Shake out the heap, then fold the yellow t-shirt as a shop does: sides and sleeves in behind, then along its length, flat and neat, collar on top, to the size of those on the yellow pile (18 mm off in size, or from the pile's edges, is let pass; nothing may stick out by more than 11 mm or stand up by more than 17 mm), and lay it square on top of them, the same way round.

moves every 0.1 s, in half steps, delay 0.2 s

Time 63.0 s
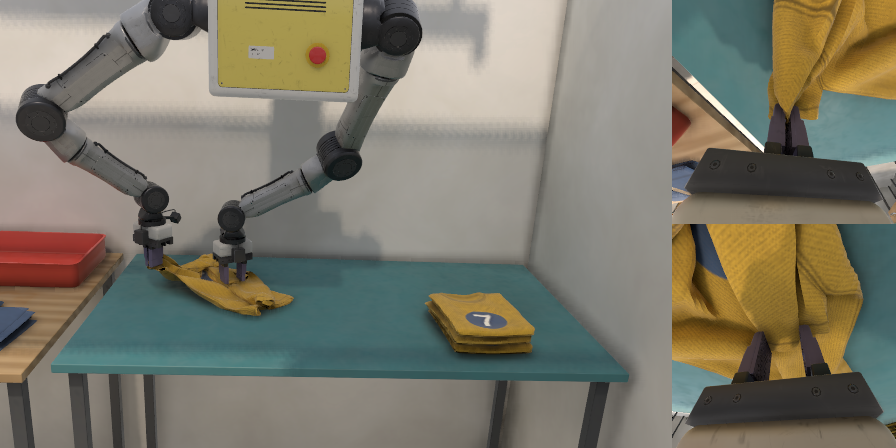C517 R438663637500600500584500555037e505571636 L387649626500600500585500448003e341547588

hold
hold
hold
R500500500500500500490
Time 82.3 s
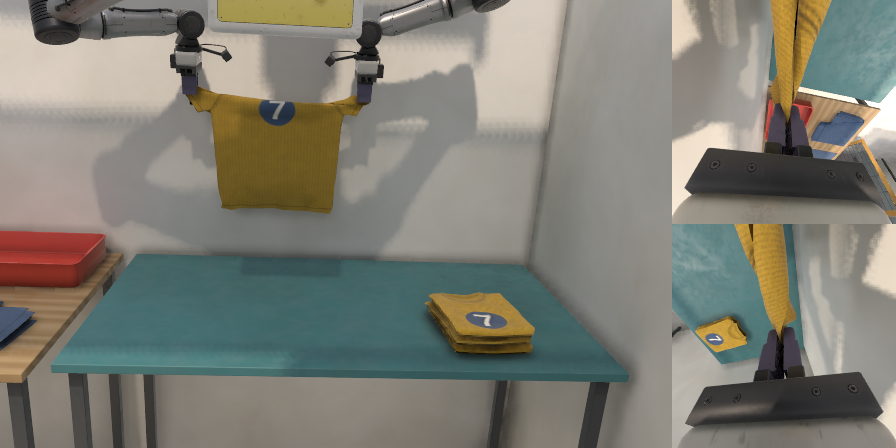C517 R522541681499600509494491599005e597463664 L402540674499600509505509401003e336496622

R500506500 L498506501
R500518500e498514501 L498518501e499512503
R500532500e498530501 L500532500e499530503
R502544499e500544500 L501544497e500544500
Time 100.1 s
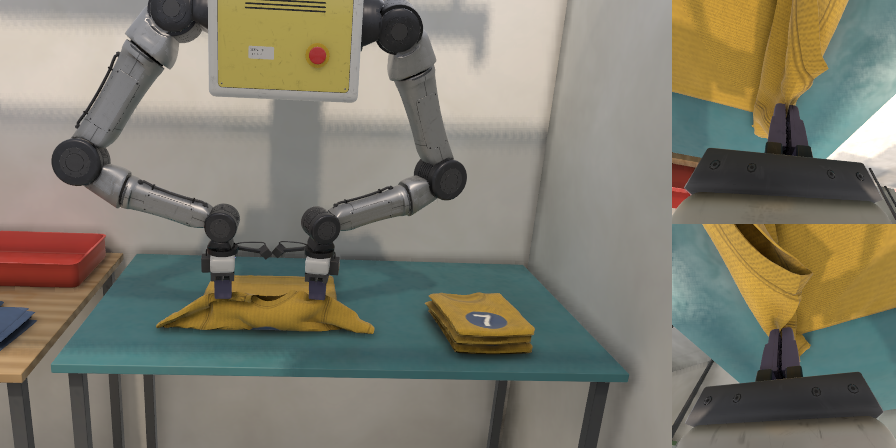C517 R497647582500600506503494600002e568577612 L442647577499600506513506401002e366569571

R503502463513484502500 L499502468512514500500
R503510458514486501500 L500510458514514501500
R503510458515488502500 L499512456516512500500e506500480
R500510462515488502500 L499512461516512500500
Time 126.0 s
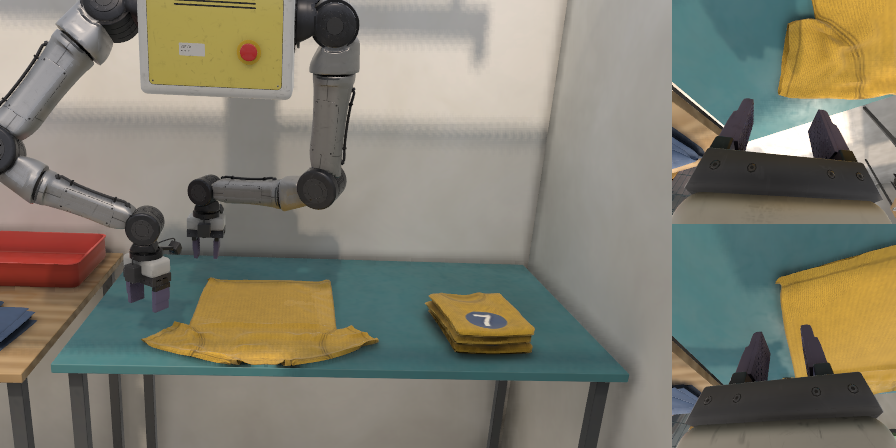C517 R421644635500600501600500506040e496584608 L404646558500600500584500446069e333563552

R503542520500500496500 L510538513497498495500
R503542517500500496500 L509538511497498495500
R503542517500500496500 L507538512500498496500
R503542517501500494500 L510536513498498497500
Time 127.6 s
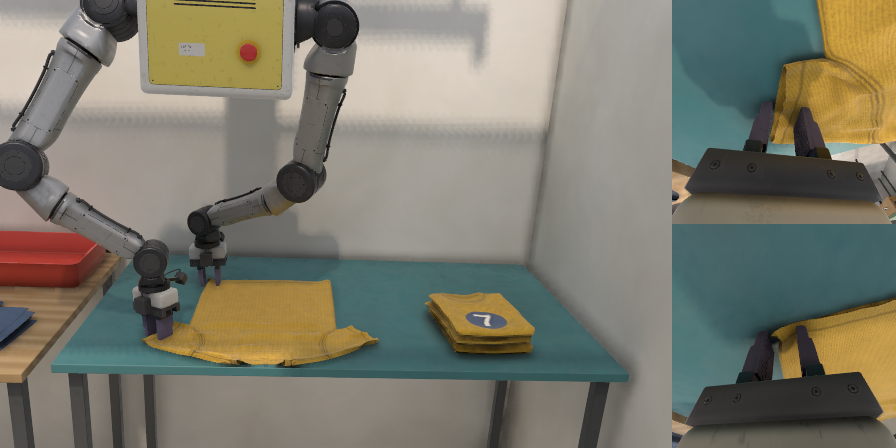C517 R422667642507600500600493506030e484582613 L408667563506600496586493449030e342570557

hold
R500504500
hold
hold
L500502500
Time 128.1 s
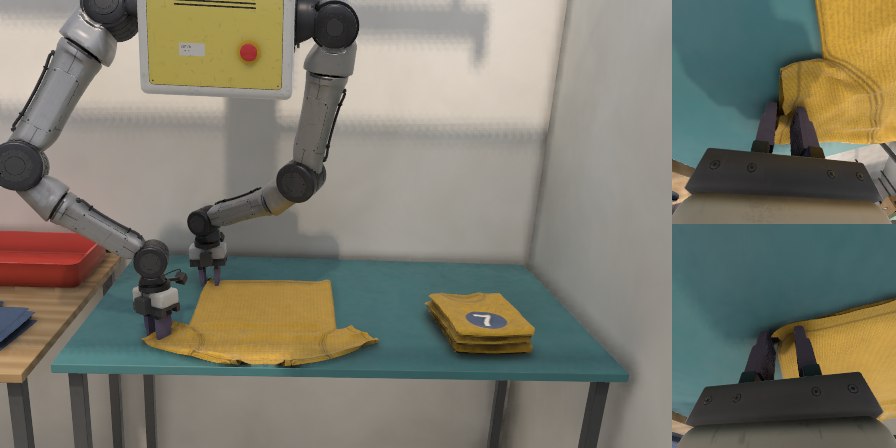C517 R422667642507600501600493506013e484582613 L408667563506600496586493449007e342570557

hold
hold
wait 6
Le497504518
Le492510540
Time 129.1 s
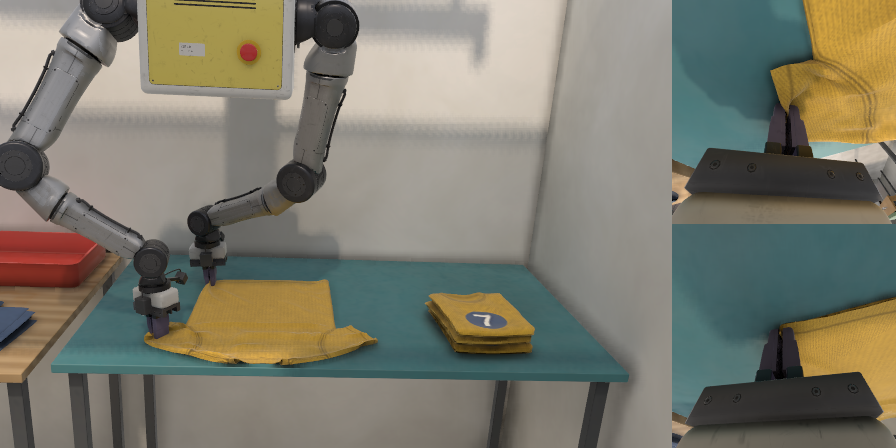C517 R422667642507600501600493506003e484582613 L408667563506600496586493449003e342570557

Le490512553
Le491512557
Le494512560
Le499512559
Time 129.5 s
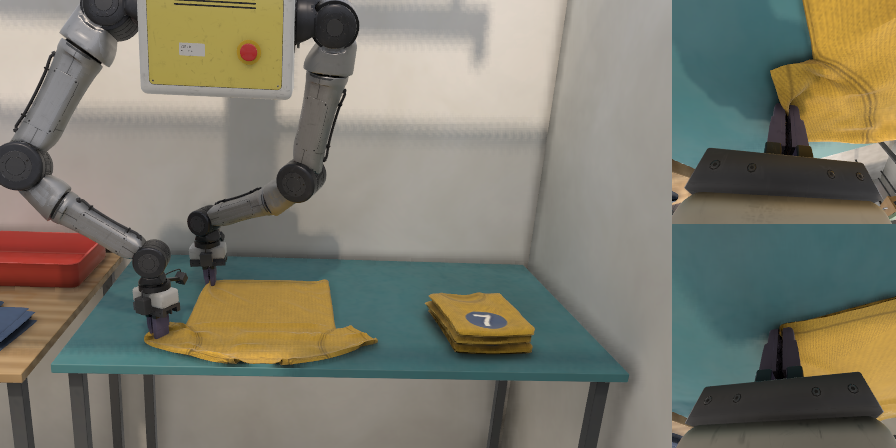C517 R422667642507600501600493506003e484582613 L408667563506600496586493449003e340572566

Le502510560
Le506510560
R502500499499500503500 L500494500501496502500
R502496499499500506500 L501480502500492504500
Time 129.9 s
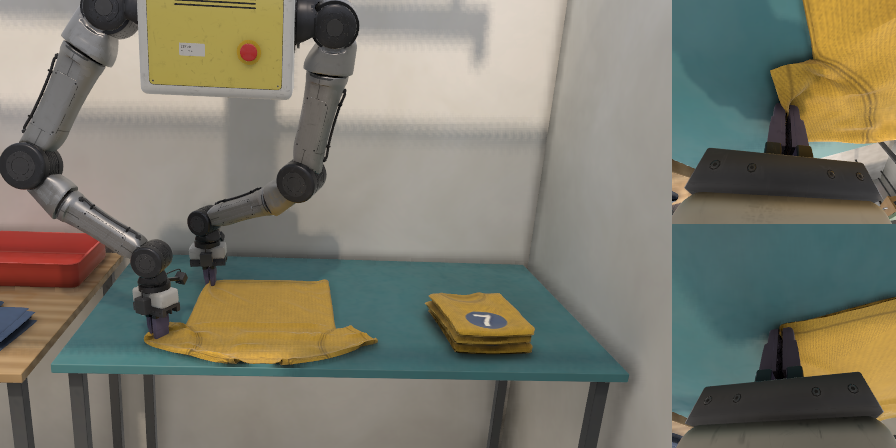C517 R422667642507600501600493506003e484582613 L408667563506600496586493449003e340574578

R503492498498500508500 L506468499500490504500
R503488501501500509500 L512466500502488503500
R506488501500500507500 L516468500502488503500
R509488499500500507500 L519468500502486503500
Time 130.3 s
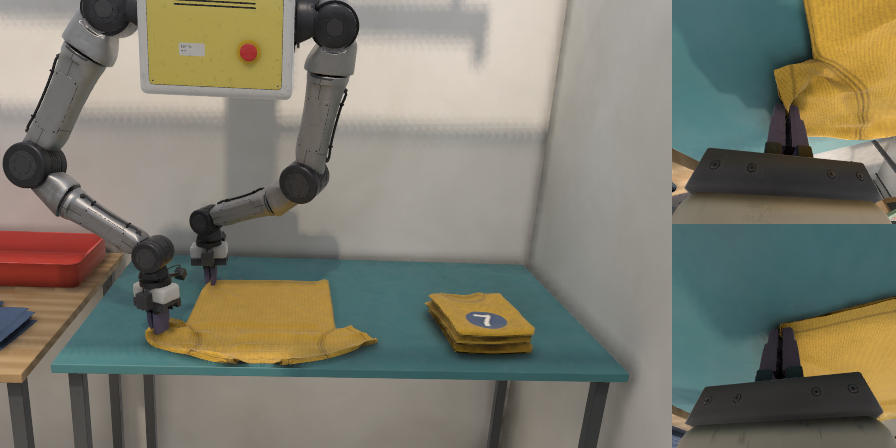C517 R422665642502600500600498506003e488583612 L410662563504600498589495455003e339574577

R510488501500500507500 L523470503502484503500
R513488502500500507500e532502502 L528470499502484503500
R512488500498500508500 L533472501502482503500
R514490501498500508500 L536474501502482503500
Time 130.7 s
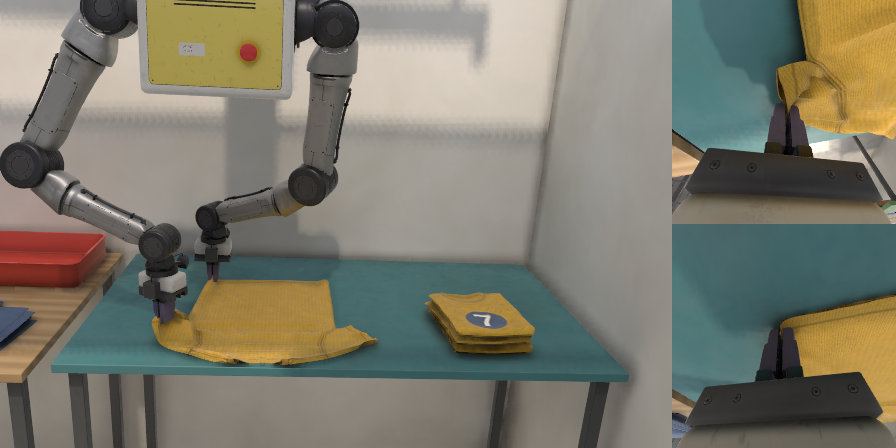C517 R424663642497600500600503506003e494583611 L414655563502600499594498465003e340574574

R515492502500500507500 L536476501500480504500e528512488
R517492501500500507500 L540478501500480504500e533514489
R517492501501500509500 L543480502500480504500e537514484
R519492500501500509500 L547482500502478503500e541512479
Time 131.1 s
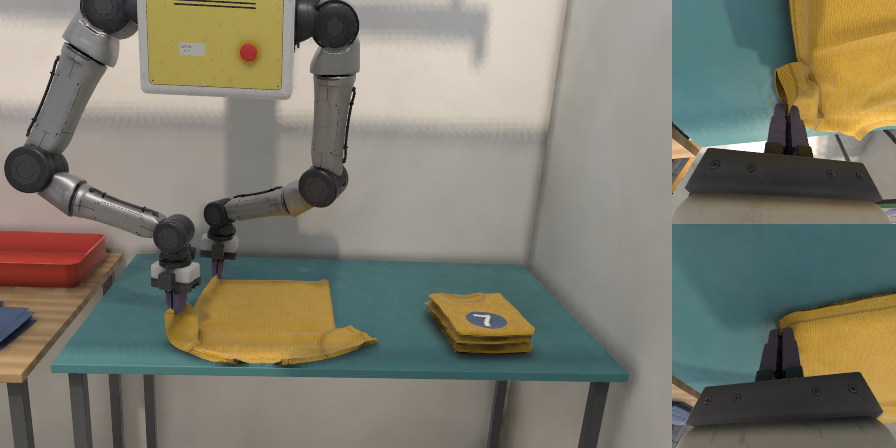C517 R427661642492600499600508506003e500584611 L421650563499600500597500477003e346576571

R519494500500500507500 L548484501502478503500
R518494503498500508500 L549486503500478504500
R520496502498500508500 L549490503500478504500
R522496501500500507500 L550494502500476504500
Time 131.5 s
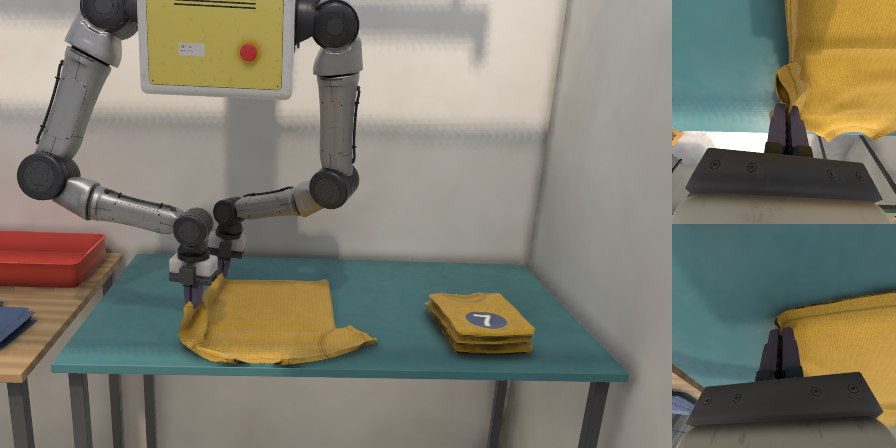C517 R431659642485599499599515506003e507584609 L432646564496600500600504494003e355579567

R522498501500500507500 L551496499500476504500
R520498502501500509500 L552498501499476503500e554508488
R520500502501500509500 L550500502499478503500
R519500500500500507500 L551504504499478503500
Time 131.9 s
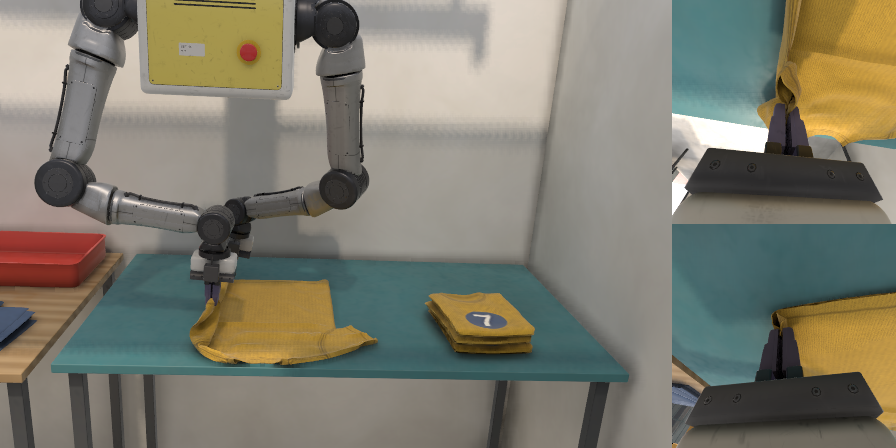C517 R435659643481598499598519506003e513583608 L441645564493600500599507509003e366581563

R519502500498500508500 L549506500499478503500
R520504502498500508500 L548510501499478503500
R520504502500500507500 L545512501499478503500
R519504500500500507500 L544516503500478504500
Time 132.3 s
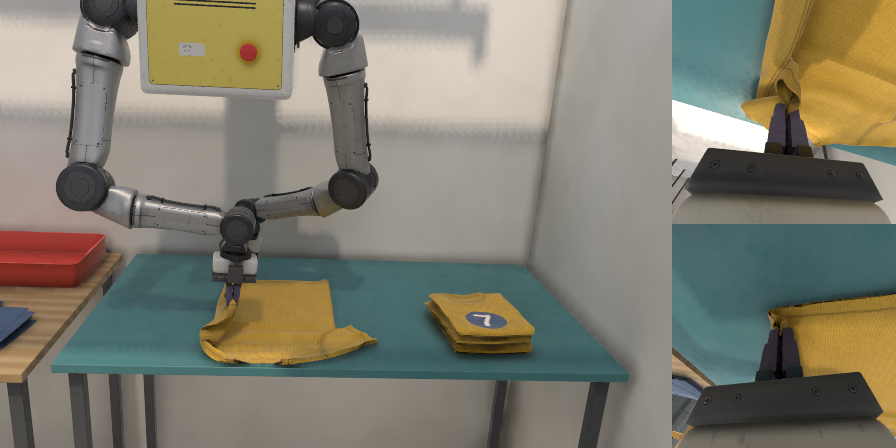C517 R439659643475597498597525506003e518582607 L452646564491600498596509525003e378581560

R516506500501500509500 L540518501499480503500
R515508502501500509500 L538520500499480503500e549500503
R513508502500500507500 L533522501499482503500
R513508502500500507500 L533524503498482504500
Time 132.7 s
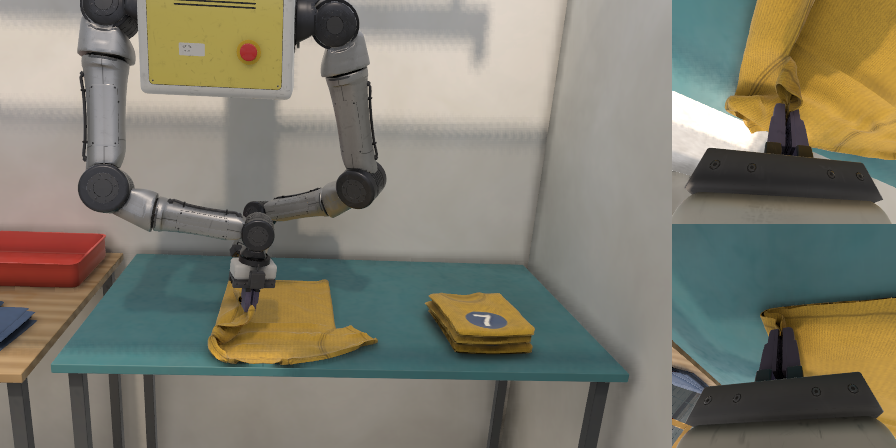C517 R444660643469595498595531506003e522582607 L462650564489599496590512541003e389581559

R512508500498502508500 L529526501497482502500
R512510500498500508500 L525526499498484504500
R507510500500500507500 L519528500499486503500
R506512501500500507500 L515530502499486503500
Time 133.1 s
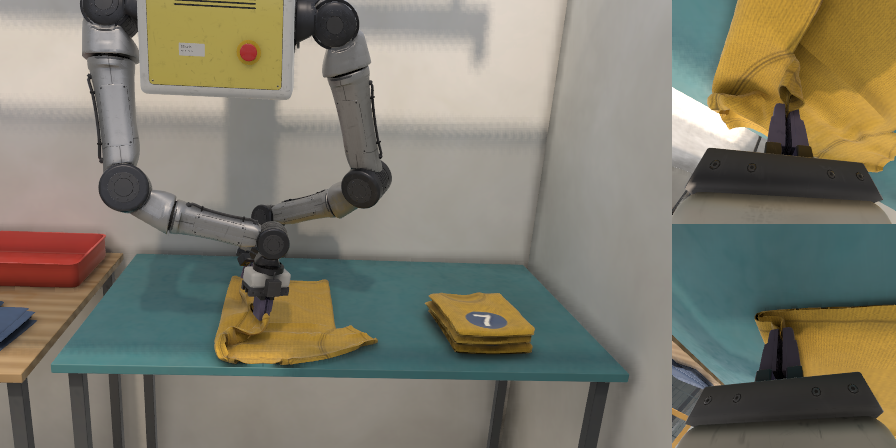C517 R446662643464593497593536505003e525581606 L468656565487599493584515552003e398580560

R504512500500500507500 L510532501498488501500e528500518
R503510501501500509500 L507532500497490502500e522502529
R503508501 L503524501497492502500e516504526
R502504499499500503500
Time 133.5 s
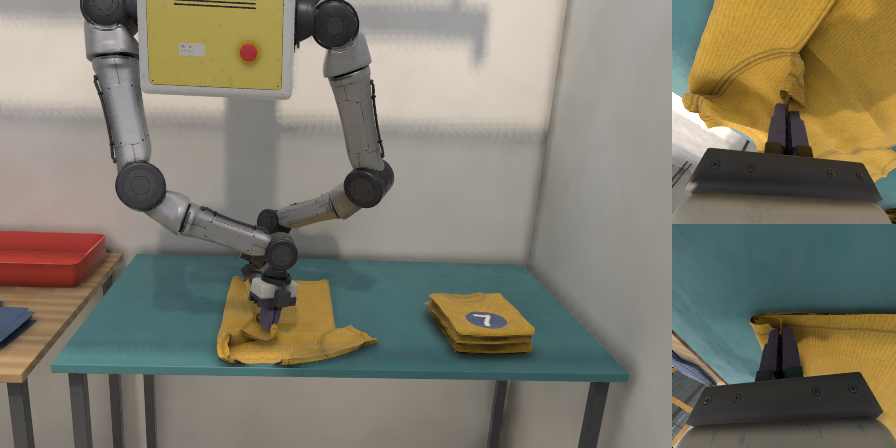C517 R447664643460591498591541505003e526581606 L470662565486599491580517558003e404580563

L499502498500498500500
hold
hold
hold
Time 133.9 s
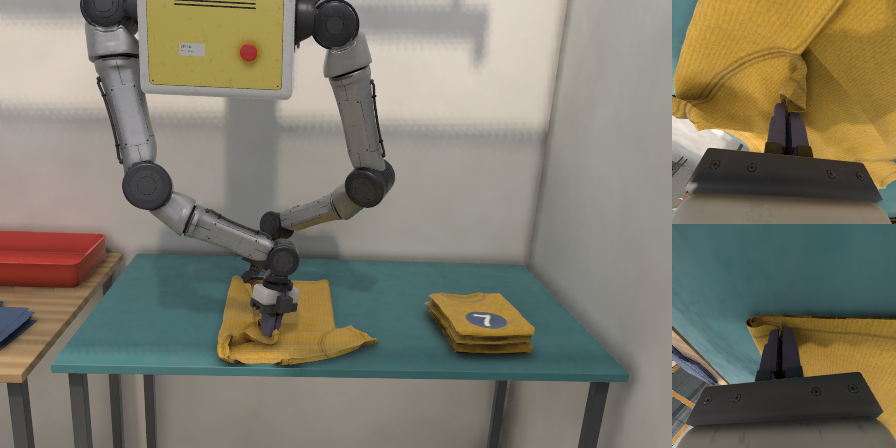C517 R447665643458591497590542505003e526581607 L471664565486598489578518560003e405580565

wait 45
R500498500500500500519 L500498500500500500518
R502496499 L501496502
hold
hold
hold
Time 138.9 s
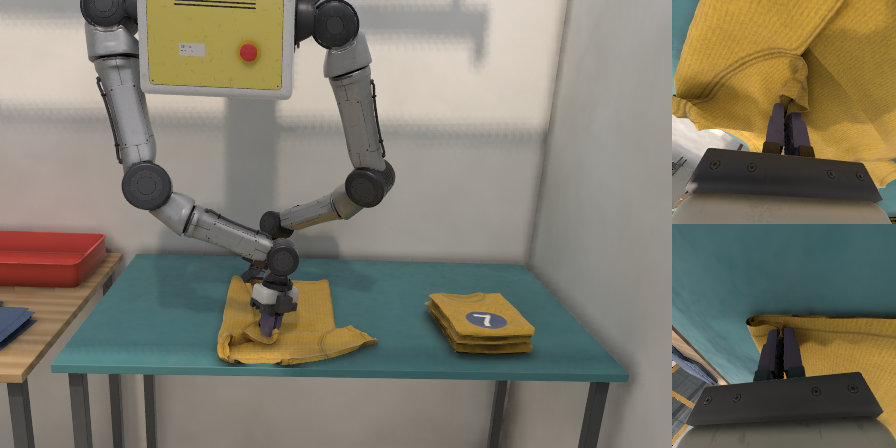C517 R448664643458591497590542505014e526581606 L471664565486598489578518560015e405580565

hold
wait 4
R506496501 L504498502502500499500
R513494502 L509494506504500495500
R517494501 L512492509506500494500
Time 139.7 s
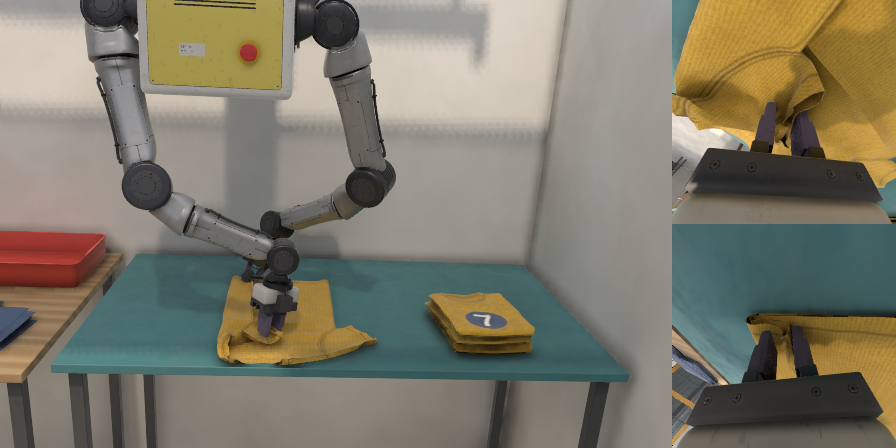C517 R448664643458591497590542505022e527581606 L471664565486598489578518560021e405580565

R514494501 L512494509506500494500
R514492501 L512494509504502495500
R514492501 L511494510503502493500
R514494501 L512492509503500493500
